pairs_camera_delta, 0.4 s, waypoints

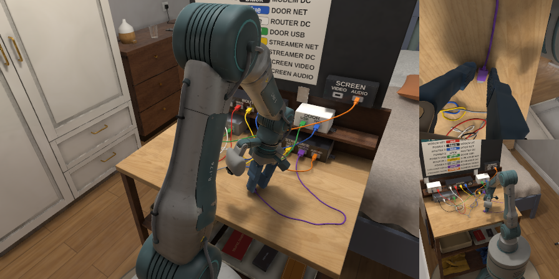R 134 148 870, -18 84 51, -86 12 -50, 27. Base. Camera 645, -5 -83 -56

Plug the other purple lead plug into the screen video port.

position x=-2 y=+16 z=+10 rotation rx=+0.7 ry=+0.1 rz=-0.2 grip=-4 | base forward=+0 left=+0 turn_left=+0.0
